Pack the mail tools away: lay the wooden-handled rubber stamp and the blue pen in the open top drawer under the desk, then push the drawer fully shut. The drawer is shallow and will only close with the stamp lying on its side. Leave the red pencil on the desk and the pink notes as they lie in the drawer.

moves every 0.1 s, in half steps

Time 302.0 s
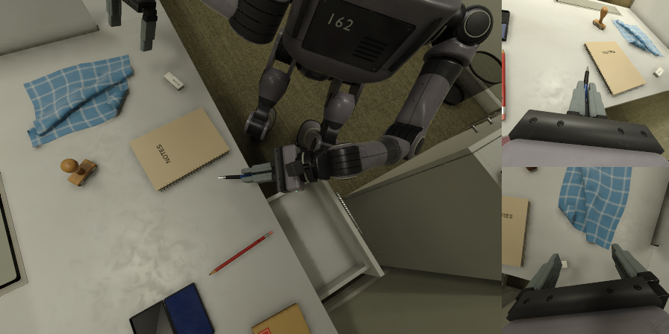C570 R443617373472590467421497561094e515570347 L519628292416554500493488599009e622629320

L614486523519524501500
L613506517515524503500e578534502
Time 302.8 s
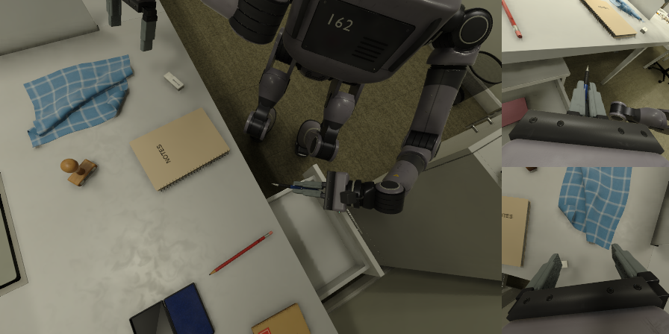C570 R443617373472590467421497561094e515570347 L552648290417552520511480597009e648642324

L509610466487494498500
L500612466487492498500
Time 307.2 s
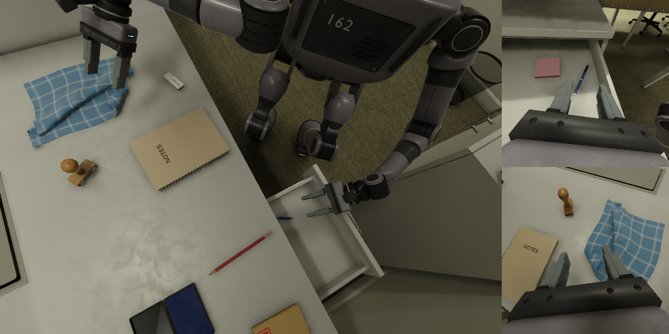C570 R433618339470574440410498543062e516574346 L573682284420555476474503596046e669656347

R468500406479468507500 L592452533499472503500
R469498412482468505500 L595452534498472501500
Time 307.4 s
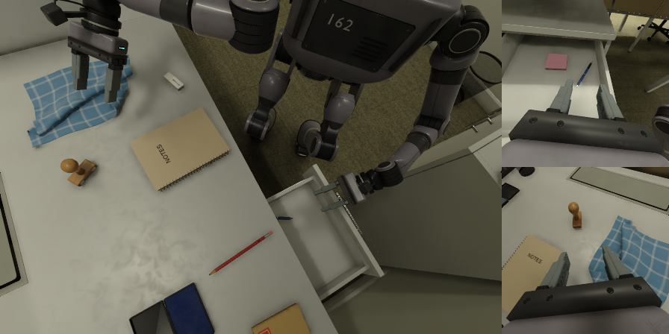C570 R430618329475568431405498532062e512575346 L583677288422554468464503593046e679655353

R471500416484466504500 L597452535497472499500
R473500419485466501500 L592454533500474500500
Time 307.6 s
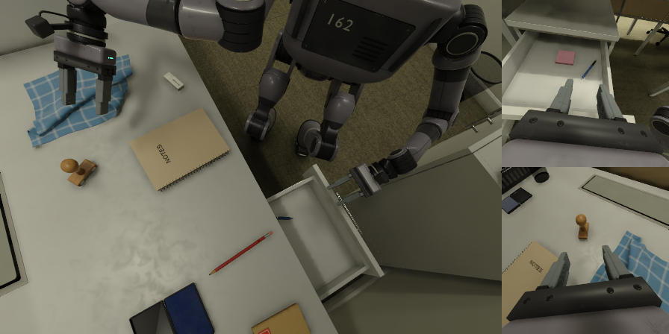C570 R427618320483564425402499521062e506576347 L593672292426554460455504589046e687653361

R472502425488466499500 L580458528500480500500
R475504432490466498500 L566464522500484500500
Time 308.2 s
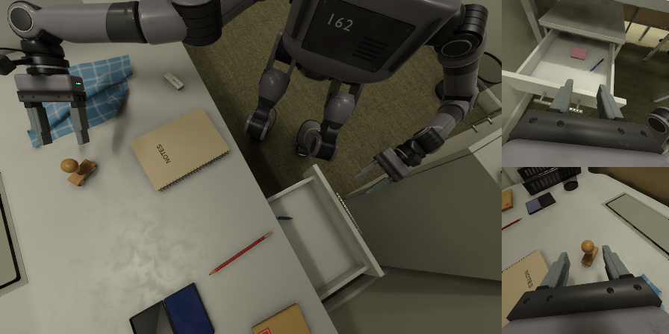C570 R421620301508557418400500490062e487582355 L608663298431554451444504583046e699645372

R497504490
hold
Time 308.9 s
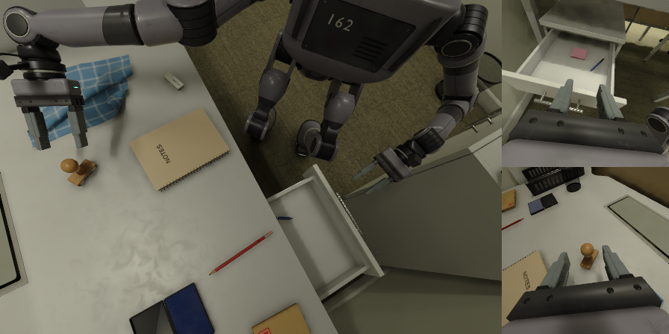C570 R420620300510556418401500488062e485585355 L608663298431554451444504583046e699646372

Re503560494
Re501556497 Le502498499
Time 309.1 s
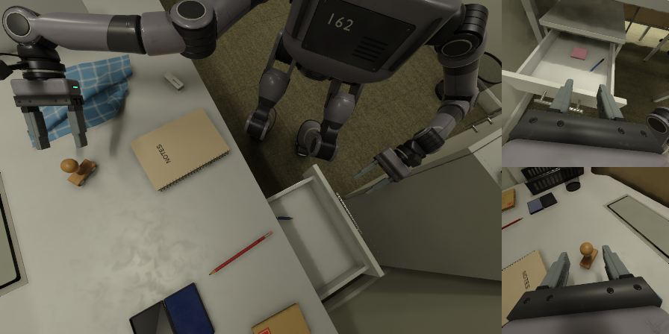C570 R420620300510556418401500488062e486591354 L608663298431554451444504583046e699645372

Re497556504 Le496506505
R500502500e491558509
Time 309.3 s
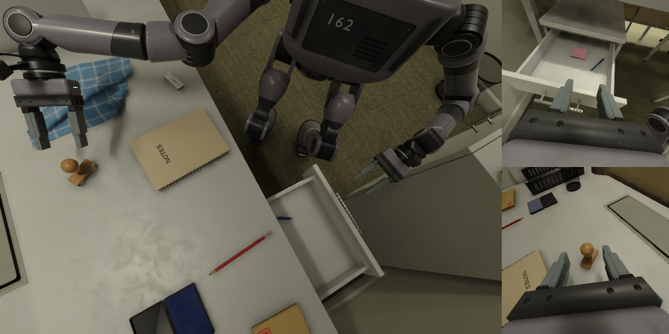C570 R420620300510556418401500488062e486597355 L608663298431554451444504583046e699646372

Re489554513
Re489552517
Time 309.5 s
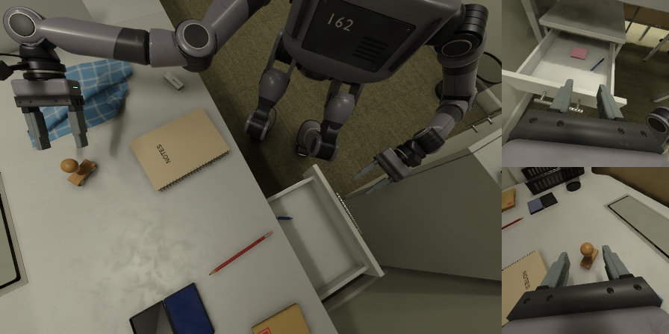C570 R420621299510556418401500488062e485603356 L608663298431554451444504583046e699646373

Re486550521
Re484548525
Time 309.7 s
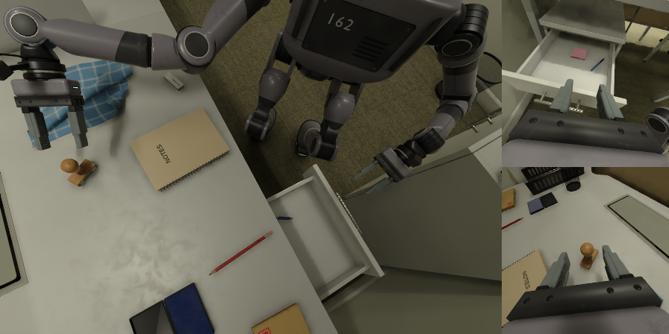C570 R420620299510556418401500488062e483608358 L608663298431554451444504583046e699646372

Re481544528
Re478540532
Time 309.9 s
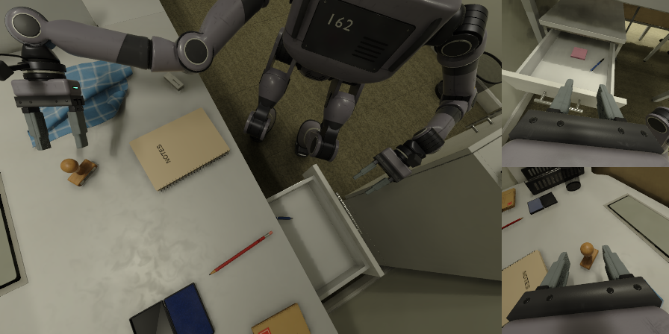C570 R420620299510556418401500488062e481613361 L608663298431554451444504583046e699646372

Re477538534
R501500502
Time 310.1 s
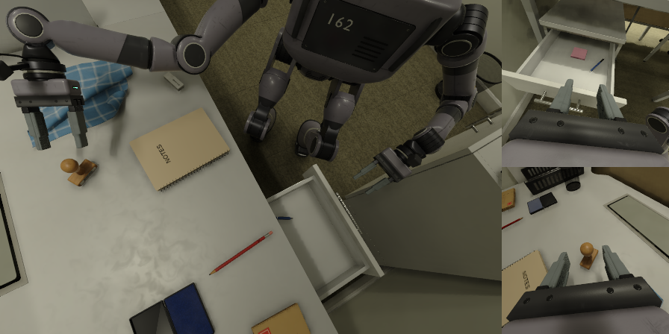C570 R420620299510556418401500488062e479617364 L608663298431554451444504583046e699646372

R501500502
hold
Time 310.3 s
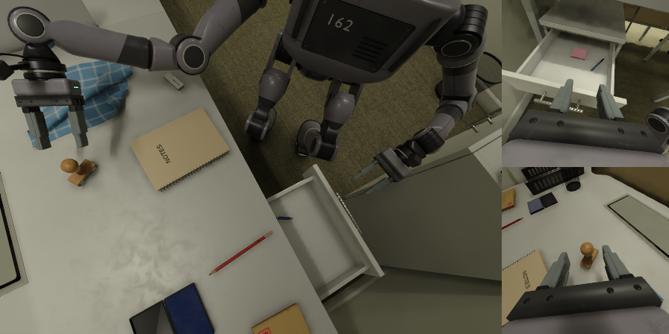C570 R420620300510556418401500488062e478618365 L608663298431554451444504583046e699646372

hold
R500526475
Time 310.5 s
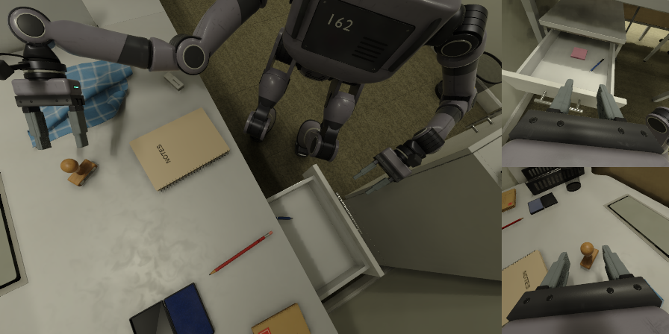C570 R420621300510556418401500488062e478618365 L608663298431554451444504583046e699646372

R503548453
R505554450
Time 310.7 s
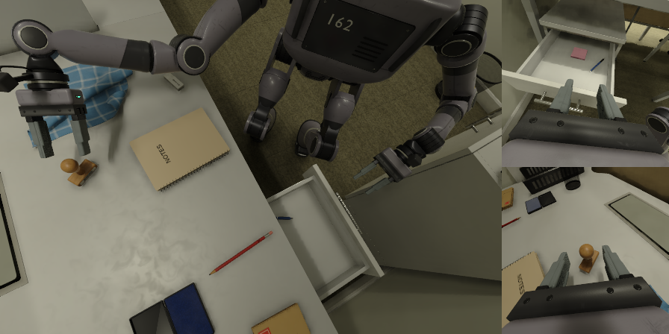C570 R420624296510556418401500488062e479618365 L608663298431554451444504583046e699646372

R502538465
R500520479
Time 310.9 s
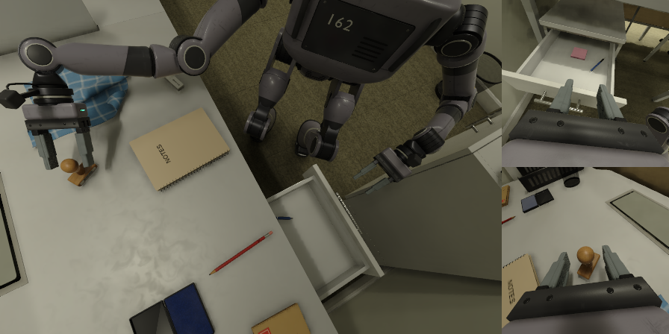C570 R421629292510556418401500488062e479618365 L608663298431554451444504583046e699646372

hold
R500500500
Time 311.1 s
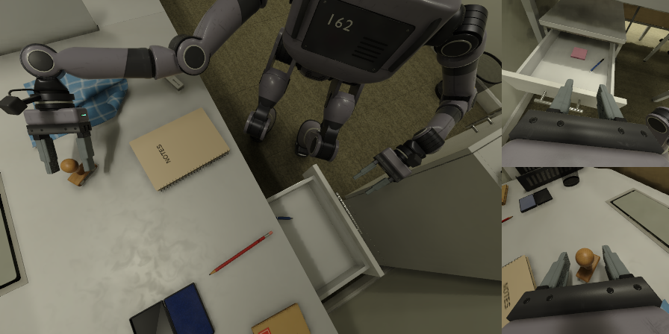C570 R421630290510556418401500488062e479617365 L608663298431554451444504583046e699646372

hold
R500500500500500500460
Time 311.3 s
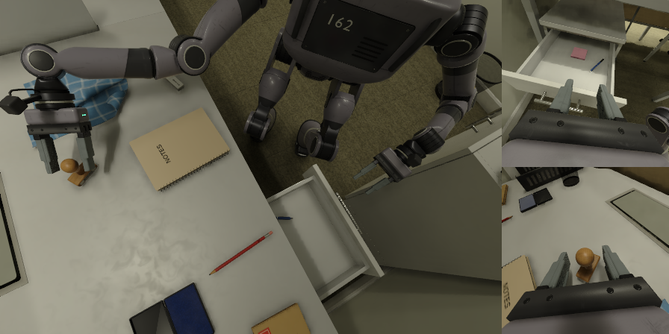C570 R421631290510556418401500488062e479618365 L608663298431554451444504583046e699646372

R500498500500500500460
R500500500500500500460
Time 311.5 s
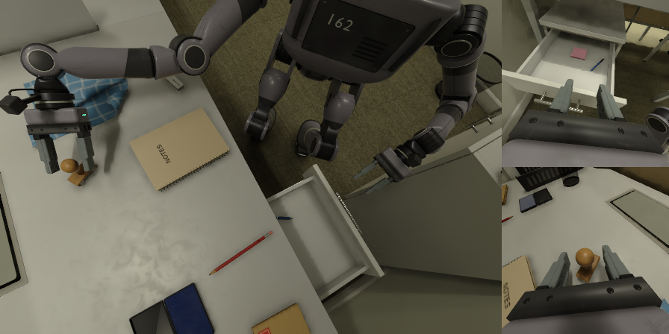C570 R421630290510556418401500488062e479617365 L608663298431554451444504583046e699646372

hold
R500500500500500500460
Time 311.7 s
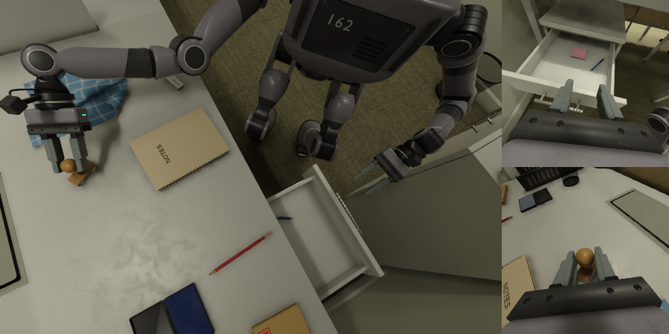C570 R421631290510556418401500488031e479618365 L608663298431554451444504583046e699646372

R500500500500500500490
R500500500500500500490
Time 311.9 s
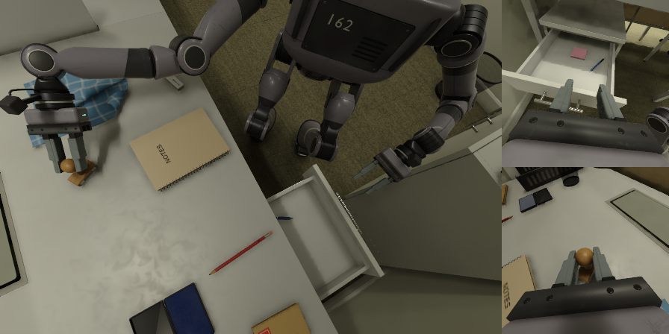C570 R421631290510556418401500488030e479618365 L608663298431554451444504583046e699646372

R500500500500500500490e489508513
Re482516525
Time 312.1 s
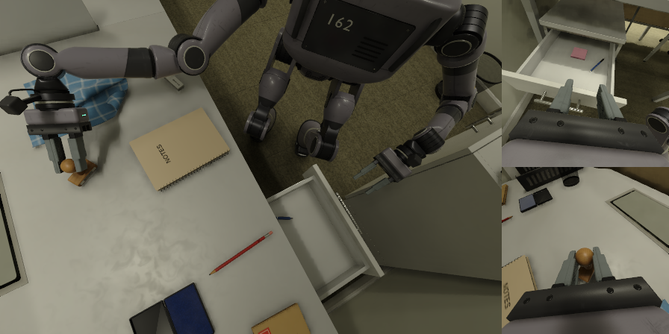C570 R421630290510556418401500488030e478618365 L608663298431554451444504583046e699646372

R498500501e478518532
Re479514529
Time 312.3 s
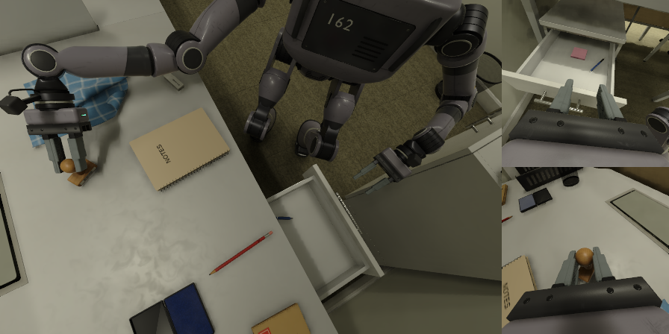C570 R421630290510556418401500488030e476620369 L608663298431554451444504583046e699646372

Re479510529
Re478508532
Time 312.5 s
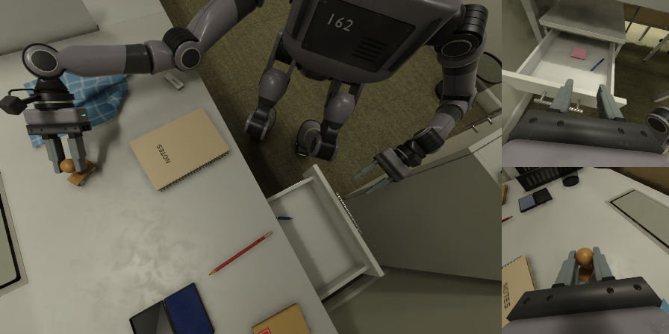C570 R421630290510556418401500488030e474621372 L608663298431554451444504583046e699646372

Re478506532
Re477502530
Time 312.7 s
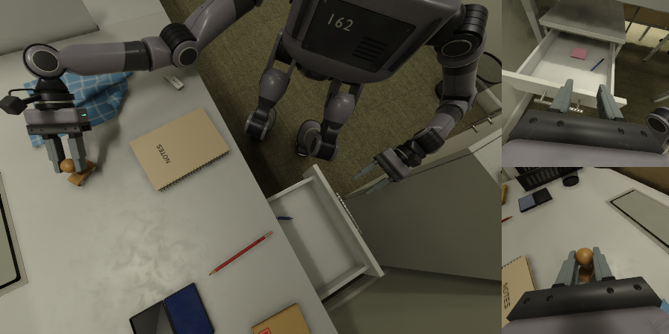C570 R421630290510556418401500488030e472622375 L608663298431554451444504583046e699646372

R507486501499498503500
R519462501500496504500e492500511
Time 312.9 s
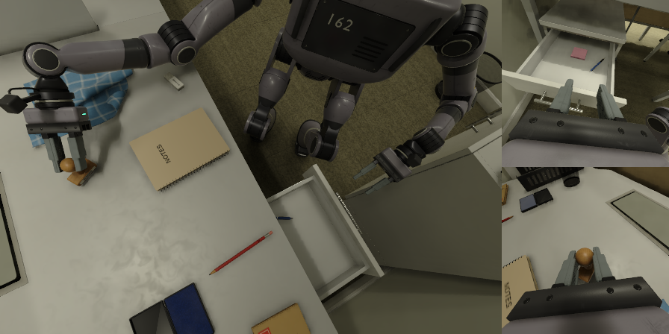C570 R421630290510556418401499487030e470622377 L608663298431554451444504583046e699646372

R540440504500492509500 L502500499
R564430505501490515500
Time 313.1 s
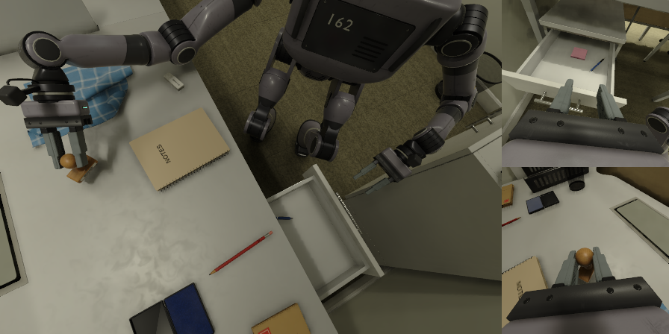C570 R426622290510556418401495484030e470622378 L609663297431554451444504583046e699646372

R584430505503488519500
R598436505503486519500
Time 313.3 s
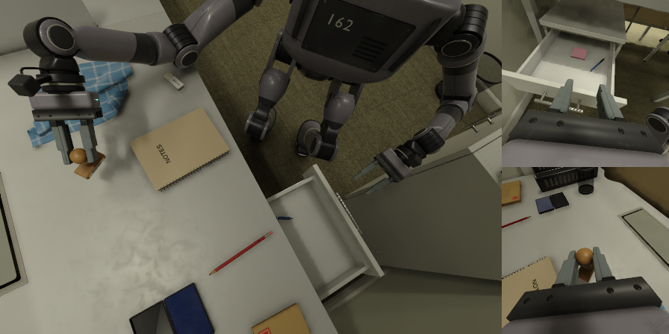C570 R433616291509558419402490482030e471625378 L609663297431554451444504583046e699646372

R602444505502486517500
R606452503502486517500
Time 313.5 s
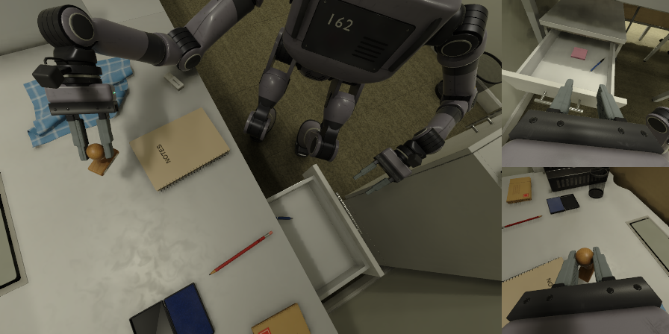C570 R446609292509559420405482476030e473627377 L609663297431554451444504583046e699646372

R611458500503486519500
R611466500501486520500
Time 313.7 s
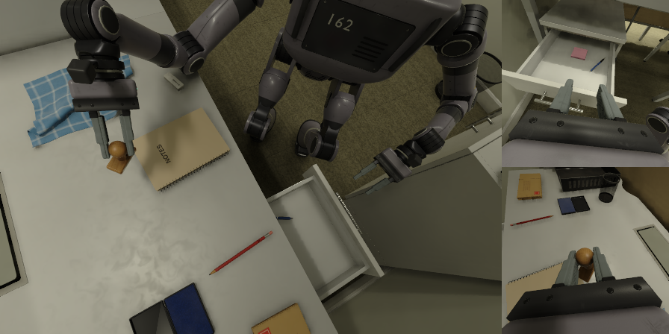C570 R455606292509560421407477472030e475628376 L609663297431554451444504583046e699646372

R613472499501484520500e511504490
R614478498501484520500e509500491
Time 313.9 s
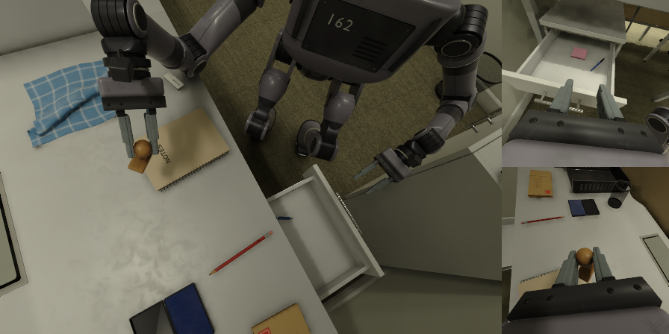C570 R470603292508561422411469466030e476629374 L609663297431554451444504583046e699646372

R615484496501482520500
R617492495500482521500
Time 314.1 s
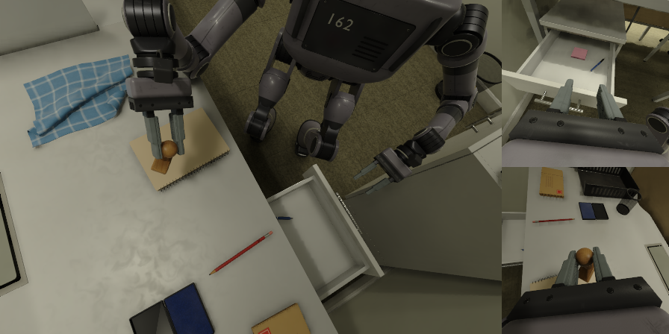C570 R482601291509562422416463461030e478629373 L609663297431554451444504583046e699646372

R616500493500482521500
R615508491500480521500
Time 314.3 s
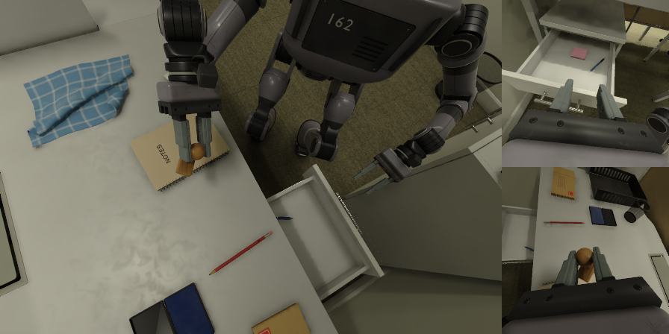C570 R494601291508563422422456456030e481630370 L609663297431554451444504583046e699646372

R614516489499480519500
R613522488497480520500e533510480
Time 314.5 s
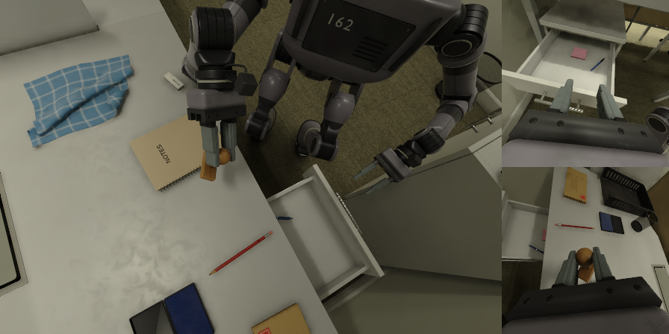C570 R506603290509563423428450451030e485630367 L609663297431554451444504583046e699646372

R612530486497478520500e535514481
R611538482497476520500e545520483
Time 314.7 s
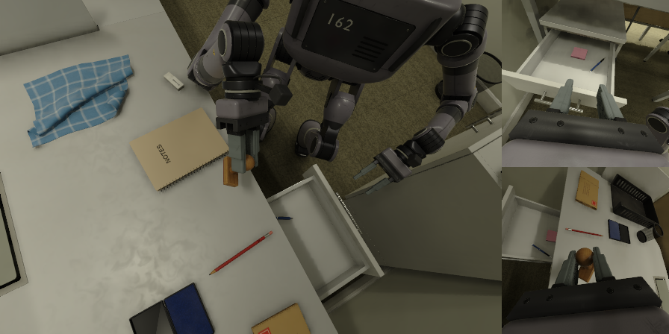C570 R518607288511563423437445446030e488632365 L609663297431554451444504583046e699646372

R605546481497476520500
R601552481497476520500
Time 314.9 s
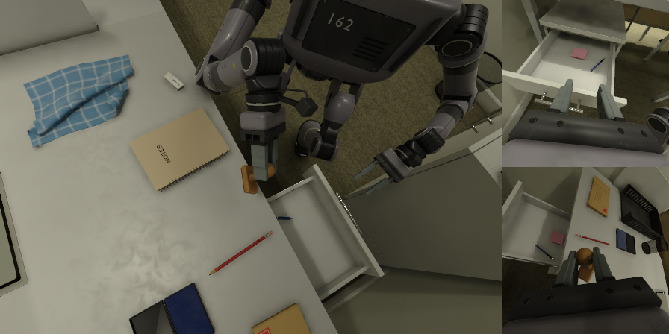C570 R528611286513563423445440442030e493634364 L609663297431554451444504583046e699646372

R600562479496476518500
R594568477495476516500
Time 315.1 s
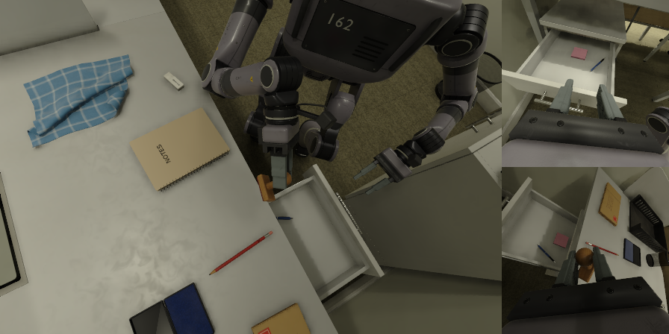C570 R539618283515562423455436438030e497636363 L609663297431554451444504583046e699646372

R588572478495476516500e527522504
R583576477493476517500e523520506
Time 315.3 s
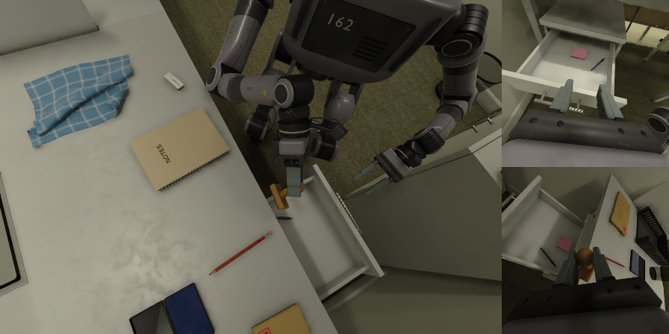C570 R548626281518562424464432436030e501639364 L609663297431554451444504583046e699646372

R577584475495476516500e524520508
R575590474495474516500e526520507
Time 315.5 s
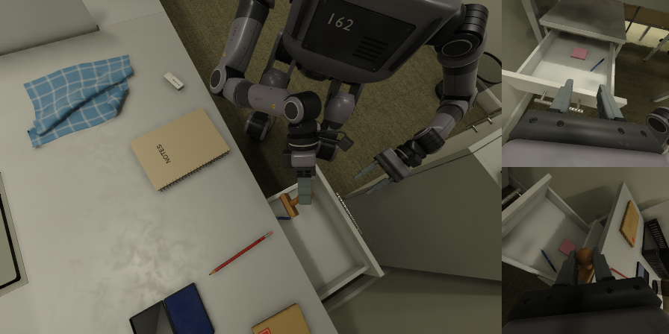C570 R554632279520562424472429435030e503641364 L609663297431554451444504583046e699646372

R568592475495474516500e523518506
R561594474494476514500e523518506
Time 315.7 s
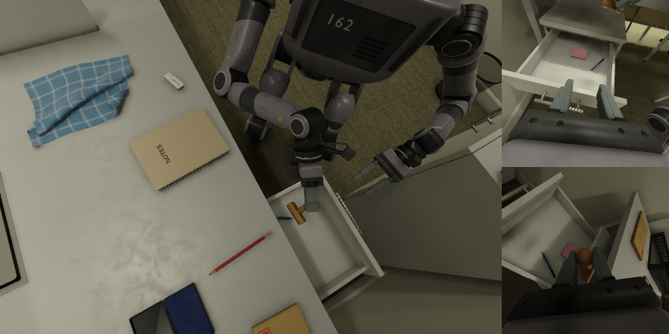C570 R563644276524562425485426434030e506643365 L609663297431554451444504583046e699646372

R557596475494476514500e523514506
R550600474496476514500e524510503
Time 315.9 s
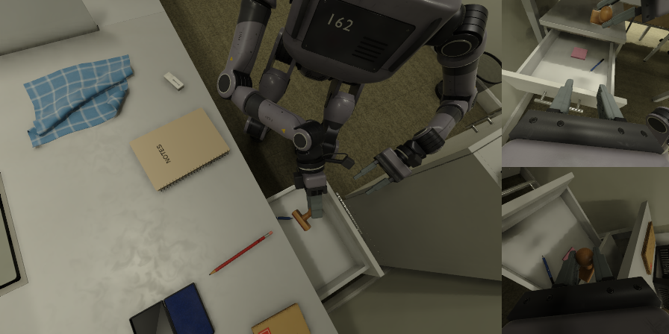C570 R569654273527562426495424435030e509644365 L609663297431554451444504583046e699646372

R545606474496476514500e525508500
R541608474495476512500e526506498
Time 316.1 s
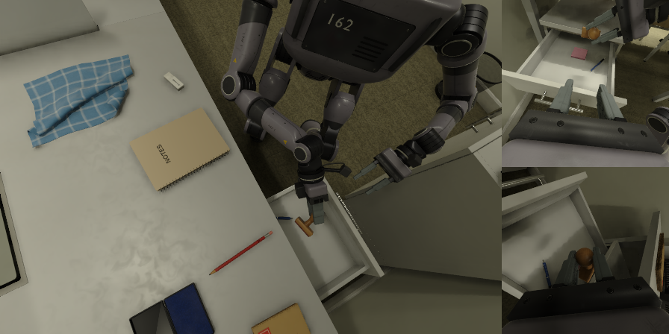C570 R573663271529562427502424435030e511645365 L609663297431554451444504583046e699646372

R534608475493476513500e528502494
R530610475493476513500e536496490
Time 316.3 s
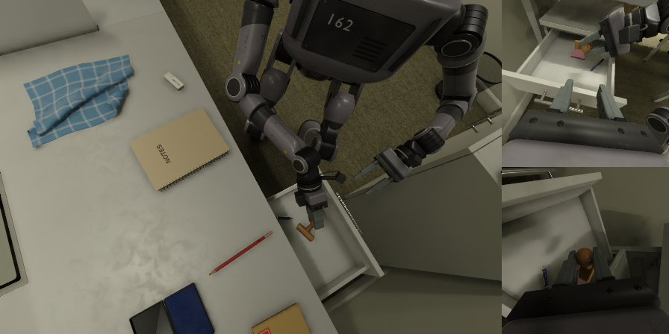C570 R578677267534562429514422439030e515645365 L609663297431554451444504583046e699646372

R522604477496478514500e538492487
R515594481497482511500e541488483
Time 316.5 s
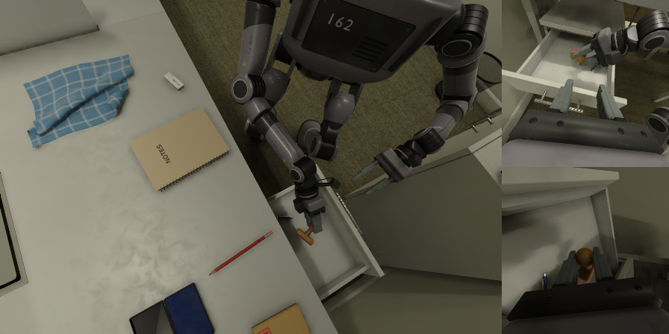C570 R580687265536563431522422441030e519645363 L609663297431554451444504583046e699646372

R507580487497486511500e537486485
R501562493497490508500e532488488
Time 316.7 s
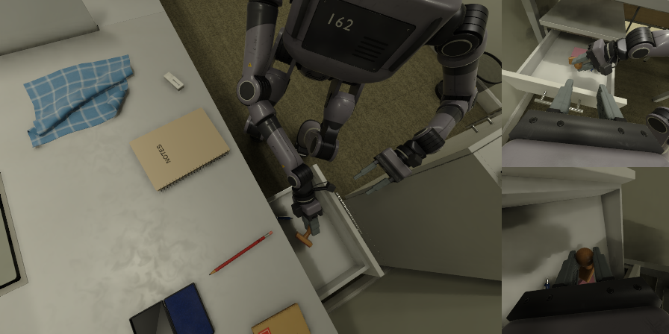C570 R581694264537563432526422443030e523643362 L609663297431554451444504583046e699646372

R497540495498492505500
R497516495499496503500
